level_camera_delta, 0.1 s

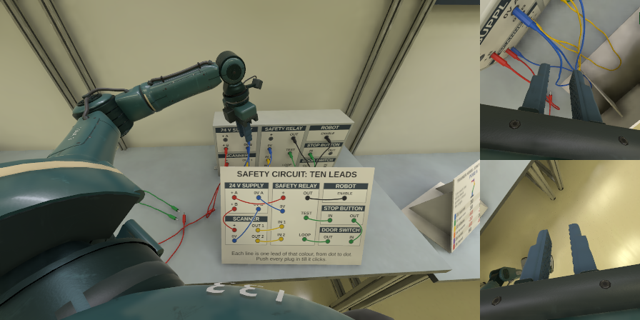R 518 225 -80, 25 91 34, 82 -1 -58, 22. L 18 301 482, 20 97 12, 52 0 -86, 25. Base. Head 36 40. Camera 585, 0 64 77, 100 0 0

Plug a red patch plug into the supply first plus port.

R500500500 L499500500 B508489540
